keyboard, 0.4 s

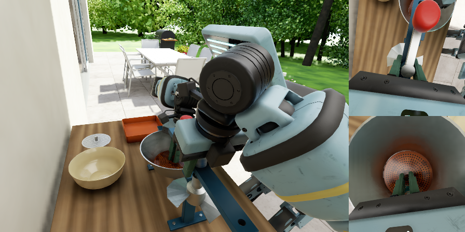R 17 406 530, -18 95 -27, -79 2 61, 12. L 55 254 302, -11 94 32, 94 0 34, 28. Base. Camera 544, 2 43 90, 100 -4 0

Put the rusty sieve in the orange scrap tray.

R> r15 w1 x12 L> x28
